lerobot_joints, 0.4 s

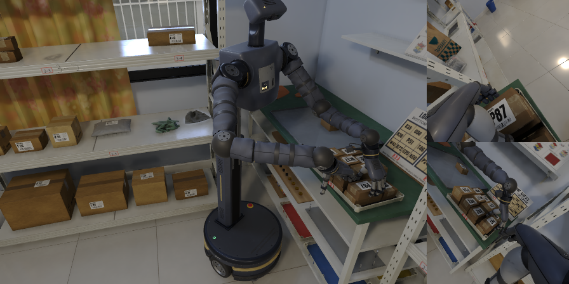R joints 56 49 -60 85 104 -61 -56, 559 -195 245, 3 13 -99, 23 96 14, 96, tips 15 -12 123, 21 106 124, 4 106 125, -13 107 122, -28 104 102. L joints 40 7 -38 62 29 -68 -3, 617 63 100, -17 11 -98, -83 52 20, 79, tips 15 0 124, 21 -94 125, 4 -94 125, -12 -94 122, -28 -96 107. Torso joints 873. Base. Camera 807 -1077 940, -60 61 -52, 73 68 -4
{"right_j1.pos": 55.5, "right_j2.pos": 48.9, "right_j3.pos": -60.2, "right_j4.pos": 84.5, "right_j5.pos": 104.1, "right_j6.pos": -61.4, "right_j7.pos": -56.4, "right_grip.pos": 100, "right_thumb_x.pos": 15.0, "right_thumb_y.pos": -12.1, "right_thumb_z.pos": 123.0, "right_index_x.pos": 21.1, "right_index_y.pos": 105.7, "right_index_z.pos": 124.2, "right_middle_x.pos": 4.0, "right_middle_y.pos": 106.4, "right_middle_z.pos": 125.3, "right_ring_x.pos": -12.5, "right_ring_y.pos": 106.7, "right_ring_z.pos": 121.6, "right_little_x.pos": -28.2, "right_little_y.pos": 104.4, "right_little_z.pos": 102.2, "left_j1.pos": 40.3, "left_j2.pos": 6.7, "left_j3.pos": -37.5, "left_j4.pos": 62.4, "left_j5.pos": 29.2, "left_j6.pos": -67.8, "left_j7.pos": -3.4, "left_grip.pos": 82, "left_thumb_x.pos": 15.1, "left_thumb_y.pos": 0.2, "left_thumb_z.pos": 124.3, "left_index_x.pos": 21.3, "left_index_y.pos": -93.6, "left_index_z.pos": 125.2, "left_middle_x.pos": 3.7, "left_middle_y.pos": -93.9, "left_middle_z.pos": 125.3, "left_ring_x.pos": -12.1, "left_ring_y.pos": -94.4, "left_ring_z.pos": 121.7, "left_little_x.pos": -27.7, "left_little_y.pos": -95.6, "left_little_z.pos": 106.8, "t1.pos": 873.0, "forward.pos": 0.0, "left.pos": 0.0, "turn_left.pos": 0.0}

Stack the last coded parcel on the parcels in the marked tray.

{"right_j1.pos": 55.5, "right_j2.pos": 48.9, "right_j3.pos": -60.2, "right_j4.pos": 84.5, "right_j5.pos": 104.1, "right_j6.pos": -61.4, "right_j7.pos": -56.4, "right_grip.pos": 100, "right_thumb_x.pos": 14.9, "right_thumb_y.pos": -12.0, "right_thumb_z.pos": 123.1, "right_index_x.pos": 21.1, "right_index_y.pos": 105.6, "right_index_z.pos": 124.3, "right_middle_x.pos": 3.9, "right_middle_y.pos": 106.3, "right_middle_z.pos": 125.3, "right_ring_x.pos": -12.6, "right_ring_y.pos": 106.7, "right_ring_z.pos": 121.6, "right_little_x.pos": -28.2, "right_little_y.pos": 104.3, "right_little_z.pos": 102.2, "left_j1.pos": 41.5, "left_j2.pos": 6.3, "left_j3.pos": -37.8, "left_j4.pos": 61.5, "left_j5.pos": 29.4, "left_j6.pos": -70.9, "left_j7.pos": -3.2, "left_grip.pos": 72, "left_thumb_x.pos": 15.2, "left_thumb_y.pos": -4.8, "left_thumb_z.pos": 124.3, "left_index_x.pos": 21.3, "left_index_y.pos": -88.9, "left_index_z.pos": 125.2, "left_middle_x.pos": 4.7, "left_middle_y.pos": -90.8, "left_middle_z.pos": 125.3, "left_ring_x.pos": -12.1, "left_ring_y.pos": -84.5, "left_ring_z.pos": 121.7, "left_little_x.pos": -27.5, "left_little_y.pos": -87.3, "left_little_z.pos": 108.9, "t1.pos": 873.0, "forward.pos": 0.0, "left.pos": 0.1, "turn_left.pos": 0.0}
